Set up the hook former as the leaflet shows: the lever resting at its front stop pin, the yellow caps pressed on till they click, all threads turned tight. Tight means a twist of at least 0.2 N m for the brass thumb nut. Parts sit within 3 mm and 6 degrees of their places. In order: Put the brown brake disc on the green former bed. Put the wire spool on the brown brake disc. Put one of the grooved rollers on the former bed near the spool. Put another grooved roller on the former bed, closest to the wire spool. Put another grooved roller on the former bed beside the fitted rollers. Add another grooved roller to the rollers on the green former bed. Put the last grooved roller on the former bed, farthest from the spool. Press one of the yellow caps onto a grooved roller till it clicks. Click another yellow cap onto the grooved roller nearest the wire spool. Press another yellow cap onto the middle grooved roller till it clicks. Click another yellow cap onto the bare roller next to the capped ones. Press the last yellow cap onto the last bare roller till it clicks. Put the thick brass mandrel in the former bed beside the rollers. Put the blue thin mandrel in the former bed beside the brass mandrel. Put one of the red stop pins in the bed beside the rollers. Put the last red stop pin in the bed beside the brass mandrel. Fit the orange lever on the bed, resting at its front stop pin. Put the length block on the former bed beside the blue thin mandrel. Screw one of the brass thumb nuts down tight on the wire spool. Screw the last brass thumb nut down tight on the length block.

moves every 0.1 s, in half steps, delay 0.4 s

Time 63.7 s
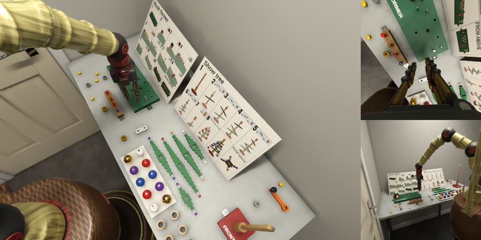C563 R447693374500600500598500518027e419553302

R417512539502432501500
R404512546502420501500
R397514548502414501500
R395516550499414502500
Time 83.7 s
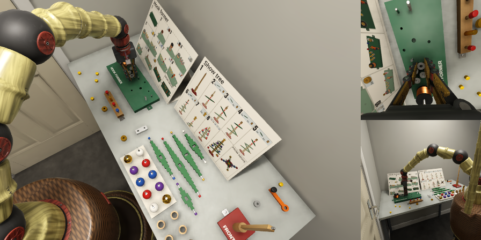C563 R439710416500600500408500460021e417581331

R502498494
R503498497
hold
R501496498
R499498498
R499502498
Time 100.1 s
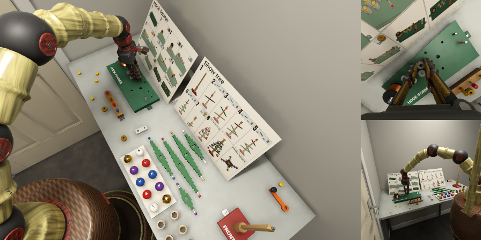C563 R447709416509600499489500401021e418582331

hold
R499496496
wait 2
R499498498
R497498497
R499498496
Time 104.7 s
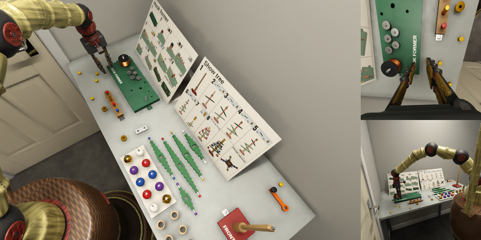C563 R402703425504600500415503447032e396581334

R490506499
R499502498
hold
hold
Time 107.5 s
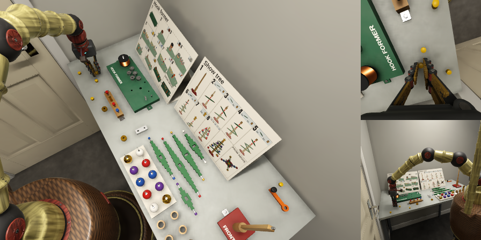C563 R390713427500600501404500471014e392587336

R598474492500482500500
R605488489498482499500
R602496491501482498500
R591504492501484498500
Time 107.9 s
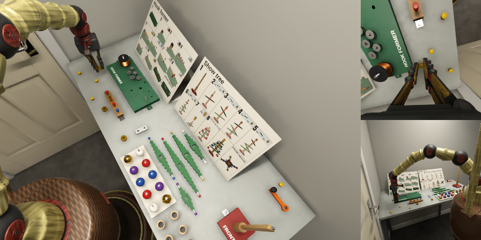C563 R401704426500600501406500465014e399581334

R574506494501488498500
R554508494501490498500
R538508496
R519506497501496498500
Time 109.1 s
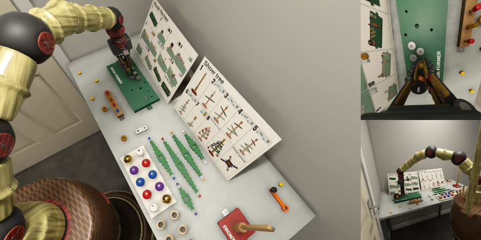C563 R434706424500600500415500447014e414585334

hold
R499498496
R499500496
R501504496
R501506496
R501506496
R499506498
R499506498
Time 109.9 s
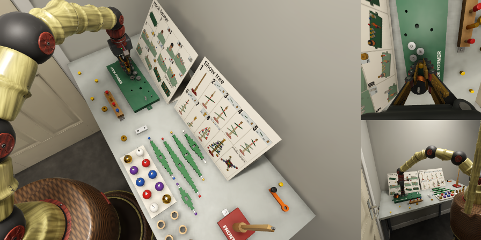C563 R434707424500600500415500447014e414585334

R499508498
R501504498
R501504498
R501506498
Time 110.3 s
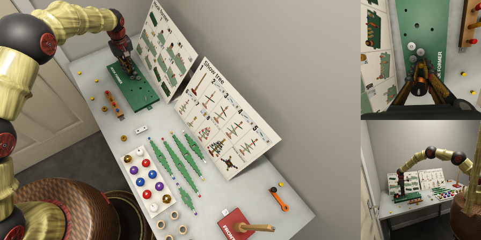C563 R434708424500600500415500447014e414586335

hold
R501508498
hold
hold
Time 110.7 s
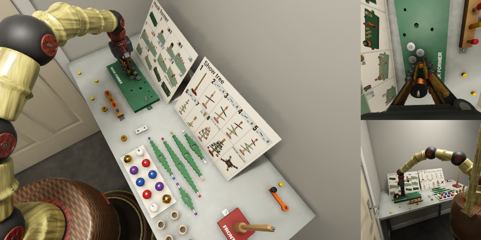C563 R434709424500600500415500447014e415587335

R501504498
R501502498502500501510
R501500498502500501506
hold
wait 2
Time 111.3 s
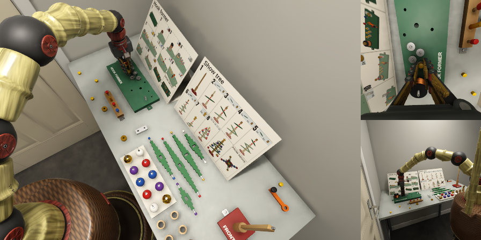C563 R434709424500600500415500447014e415587335

hold
R499492496
R499478496
R497462495501502498512
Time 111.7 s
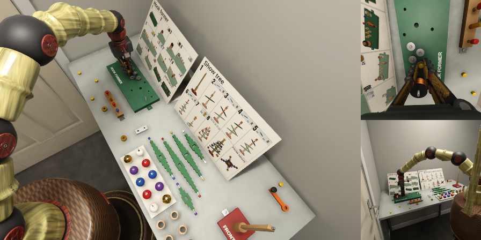C563 R434710424500600500415500447019e415587335

R489458489501510498500
R475466477500522500500
R462474465500538500500
R449478453500550500500
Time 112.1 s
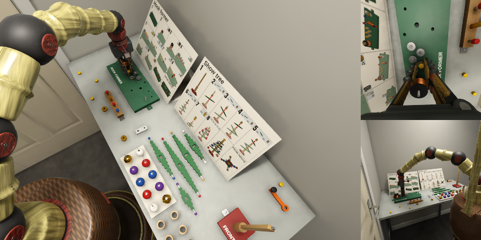C563 R434708424500600501415500447020e414585334

R433484442500564500500
R423488433499576502500
R418494428499580502500
R418500428500582500500
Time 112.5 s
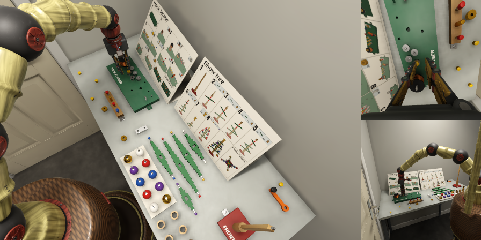C563 R428702419501600501406501466032e410576328

R418504428498582499500
R422508429498580501500
R430512437499570502500
R442516447499558502500
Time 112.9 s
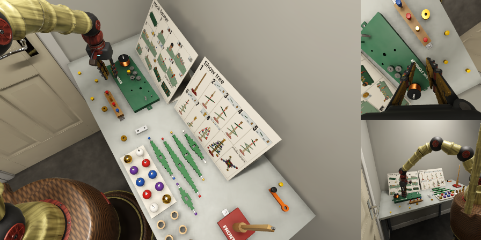C563 R412701406501600502402500519032e401566320

R457516461499544502500
R471516471499532502500
R484512483499518502500
R494508492
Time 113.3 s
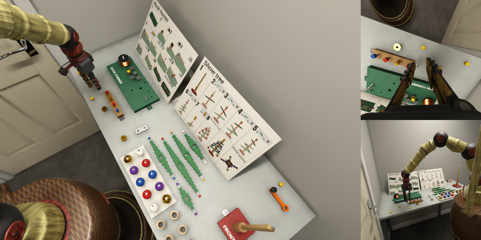C563 R396703392501600501426500567032e394562314

R499502498500500500500
R501498498
hold
hold
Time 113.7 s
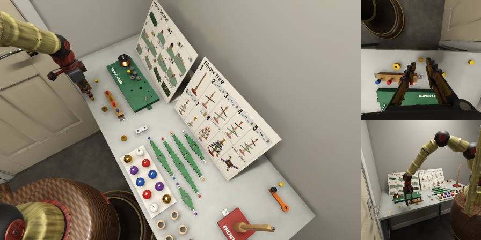C563 R391707388501600501441500581032e392562314

R501506496
R501516496
R499524498
R499526498
R499528496
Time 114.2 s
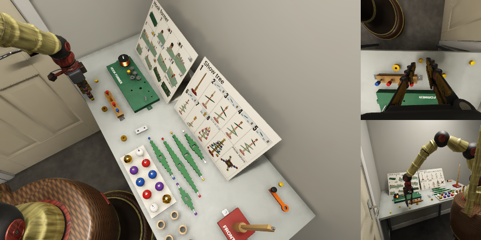C563 R391708388501600501440500580032e392563315

R501524496500500500468
R501516498
R501508498
hold
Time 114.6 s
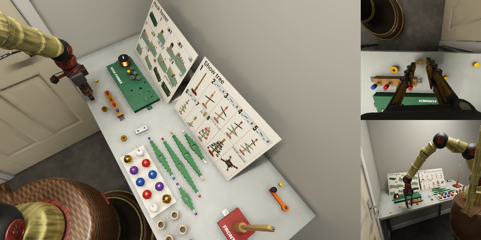C563 R391714388501600500440500580032e392566317

hold
hold
hold
hold
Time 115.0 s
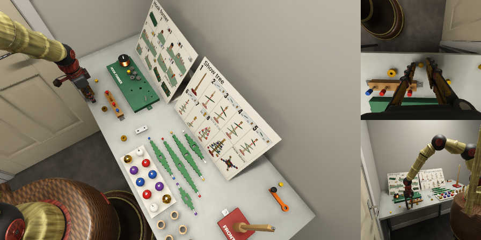C563 R391718388501600500440500580032e392568319

hold
hold
hold
hold
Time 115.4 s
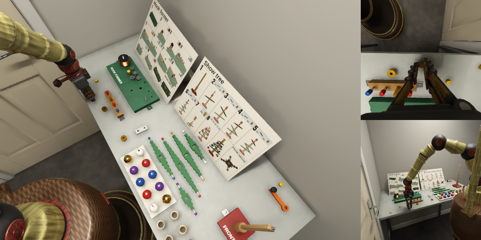C563 R391717388501600500440500580014e392568319

R499482498
R502464499500502500500
R512448510500512500500
R525444521500528500500
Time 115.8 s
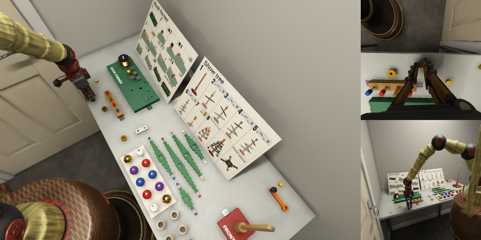C563 R391717388501600500440500580014e392568319

R540446536500546500500
R555450550500560500500
R569460565500576500500
R581470576500590500500
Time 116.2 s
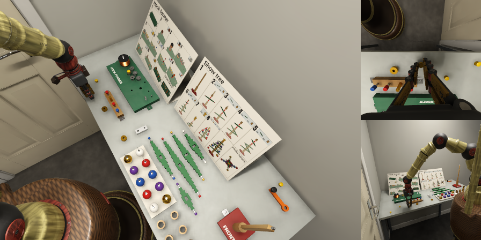C563 R392710389501600501445500584013e393564316

R586484580500598500500
R585492582502598499500
R585500582503598497500
R584504579503596497500
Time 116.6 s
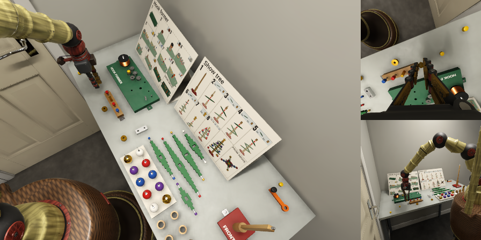C563 R405701401500600500491500600013e400567321

R575510568502584499500
R561514556502570499500
R545514541502554499500
R530514527502538499500
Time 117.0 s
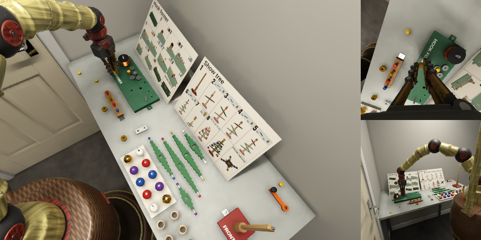C563 R423700419500600499559500581013e410579331

R515510512502520499500
R506506502
hold
hold
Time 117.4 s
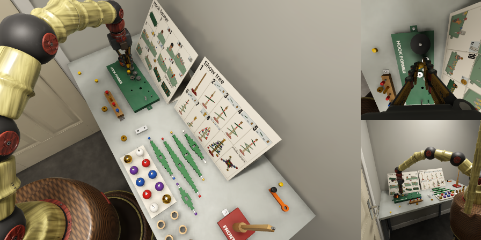C563 R435704431500600500589500545013e415590337

hold
hold
R499496498
hold
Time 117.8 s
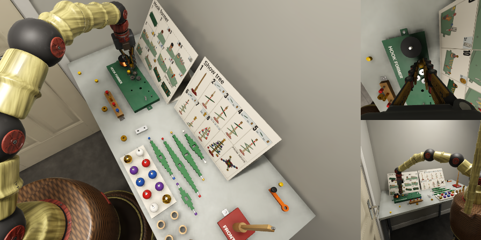C563 R437706432500600500592500540013e416591338

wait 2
R499498496
R497500497
R497504497
R497504497
R499504496
R501502496
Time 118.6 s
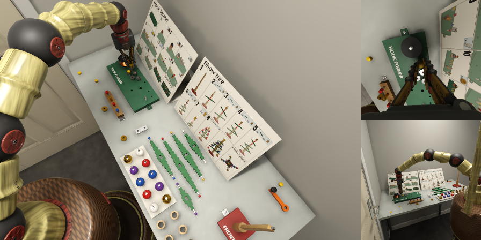C563 R437706432500600500592500540013e416592338

R501504496
R499504496
R499504498
R499502498502500499500
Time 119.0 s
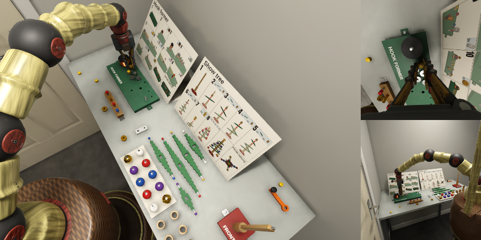C563 R436708432500600500592500540013e415592338

R499504498
R499506498
R499508498
R499510498
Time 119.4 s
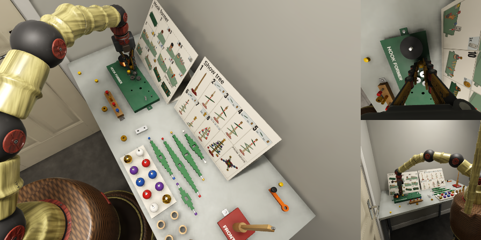C563 R436709432500600500592500540013e415593338

hold
hold
R499506498
R499504498500500500510
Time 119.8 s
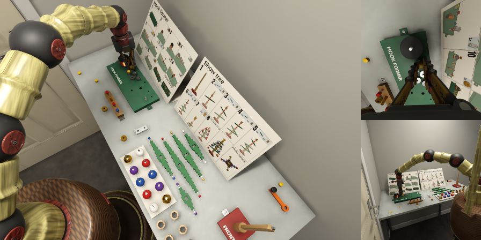C563 R436709432501600501592499540013e415593338

R499504498500500500506
hold
hold
R499502498
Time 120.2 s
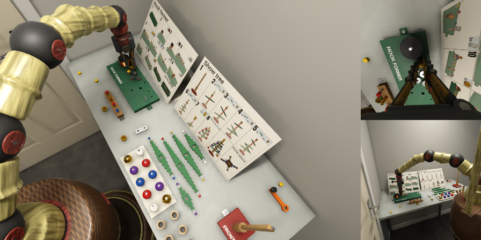C563 R436709432501600501592499540013e415594339

hold
R500492494
R502474494
R499454498502498501512
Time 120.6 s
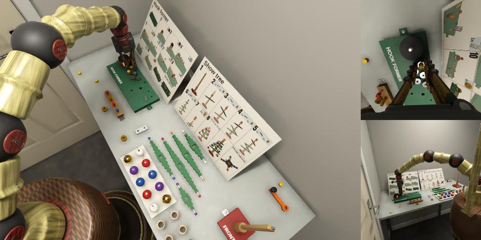C563 R436710432501600500592499540020e415594339

R482438497502494501500
R460436495500488500500
R435442495500480500500
R417452494498474499500
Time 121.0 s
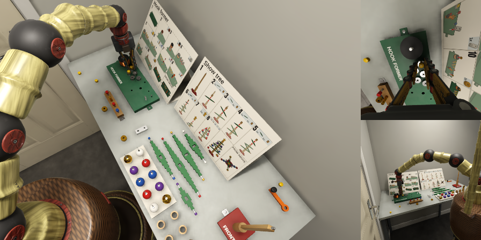C563 R436706432501600501591499541020e415591337

R392470491498466499500
R376486491499460502500
R366504488499458502500
R366512490500458500500
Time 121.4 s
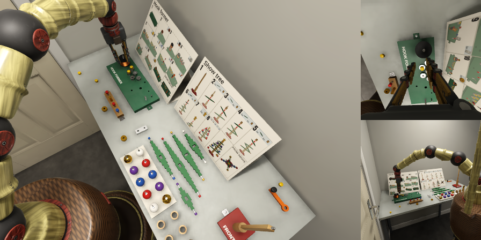C563 R424695431501600501585498552032e408582334

R366524490500456500500
R370530489499458502500
R387534490499464502500
R407534493499470502500
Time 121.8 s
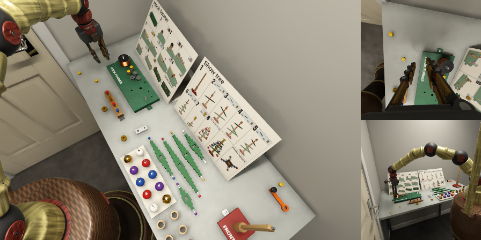C563 R397695430501600501566498575032e395580333

R429530493499476502500
R450526493502484501500
R474516495502492501500
R493508496
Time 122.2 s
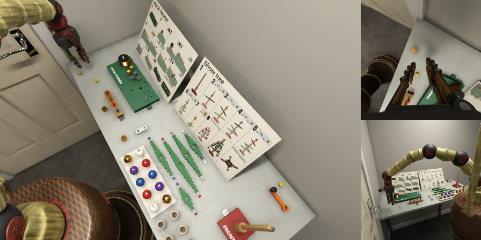C563 R372703429501600501543499590032e383584335

hold
hold
hold
hold
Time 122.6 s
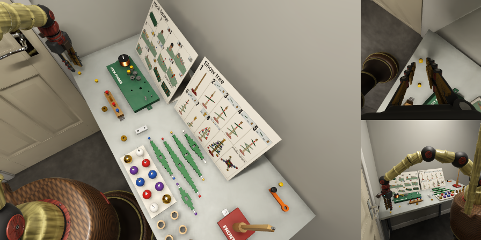C563 R365707428501600501536499593032e379587336

R499506496
R499516496
R501526496
R501526498
R501526498
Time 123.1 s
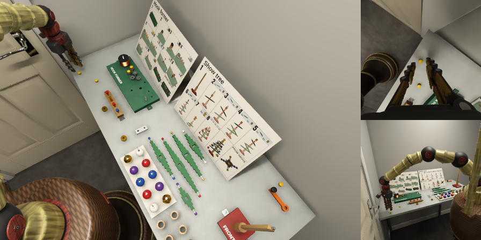C563 R365708428501600501536499593032e379587336

R501522498502500501468
R501516496
R501508496
hold
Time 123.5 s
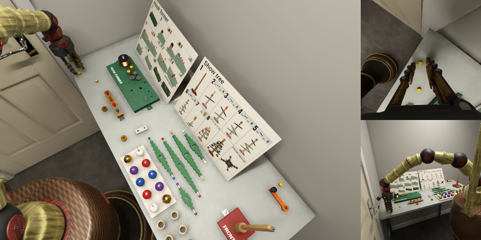C563 R365714428501600501536499593032e379591338

hold
hold
hold
hold
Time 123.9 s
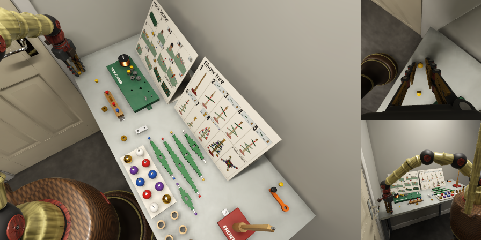C563 R366718428500600501536499593021e379593338

hold
R499482498
R501466496
R516452496
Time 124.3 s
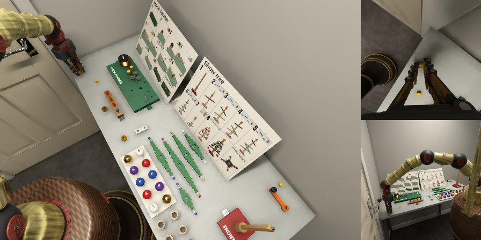C563 R365718428500600501536499593014e379593338

R535448493498502499500
R557448495499504502500
R576450494499506502500
R596460491500508500500
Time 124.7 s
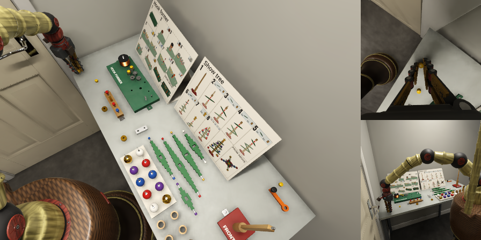C563 R366712428501600502536498593013e379589337

R611468489499508498500
R619478489498508499500
R619486491500508500500
R619494491501508498500
